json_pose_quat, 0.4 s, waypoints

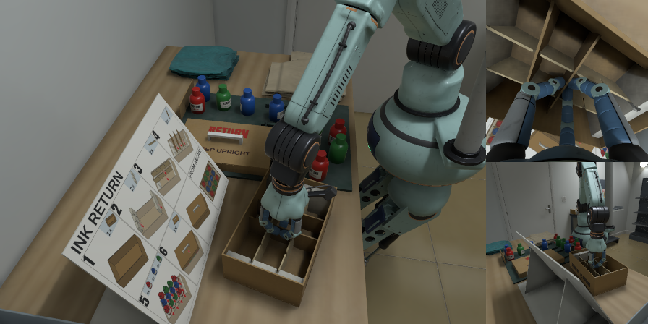R 313 438 57, 2 -3 -100, 26 97 -2, 4, tips 0 -12 147, 8 5 146, -7 5 147. Base. Camera 304 931 732, 13 -71 -69, -98 -17 -1
{"arm": {"position": [0.313, 0.438, 0.057], "rotation": [0.013, 0.131, 0.991, -0.013], "gripper": 0.004, "thumb": [0.000, -0.012, 0.147], "index": [0.008, 0.005, 0.146], "middle": [-0.007, 0.005, 0.147]}, "base": [0.000, 0.000, 0.000]}

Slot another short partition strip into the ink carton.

{"arm": {"gripper": 0.013, "thumb": [0.000, -0.015, 0.147], "index": [0.013, 0.007, 0.146], "middle": [-0.013, 0.007, 0.147]}, "base": [0.000, 0.000, 0.001]}
